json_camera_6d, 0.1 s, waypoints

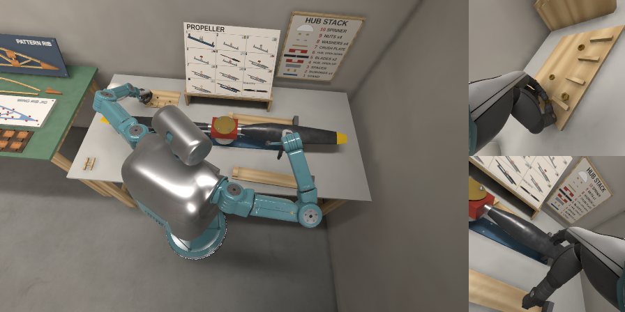R 230 -50 1067, -4 47 88, 31 -83 46, 96, tips 15 -22 118, 21 115 118, 4 117 120. L -596 -380 1535, -5 47 88, -41 80 -45, 1, tips 18 -35 106, 19 -58 107, 7 -44 66. Base. Camera 1199, 4 -47 -88
{"right": {"position": [0.230, -0.050, 1.067], "rotation": [-0.949, -0.296, 0.111, 0.313, -0.831, 0.459], "gripper": 0.096, "thumb": [0.015, -0.022, 0.118], "index": [0.021, 0.115, 0.118], "middle": [0.004, 0.117, 0.120]}, "left": {"position": [-0.596, -0.380, 1.535], "rotation": [0.912, 0.380, -0.156, -0.408, 0.796, -0.448], "gripper": 0.001, "thumb": [0.018, -0.035, 0.106], "index": [0.019, -0.058, 0.107], "middle": [0.007, -0.044, 0.066]}, "base": [0.000, 0.000, 0.000]}

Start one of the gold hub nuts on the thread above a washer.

{"right": {"position": [0.229, -0.050, 1.067], "rotation": [-0.949, -0.295, 0.113, 0.314, -0.834, 0.454], "gripper": 0.096, "thumb": [0.015, -0.023, 0.118], "index": [0.021, 0.115, 0.118], "middle": [0.004, 0.117, 0.120]}, "left": {"position": [-0.595, -0.390, 1.518], "rotation": [0.911, 0.382, -0.156, -0.409, 0.792, -0.453], "gripper": 0.000, "thumb": [0.019, -0.040, 0.103], "index": [0.020, -0.053, 0.105], "middle": [0.007, -0.044, 0.064]}, "base": [0.000, 0.000, 0.000]}
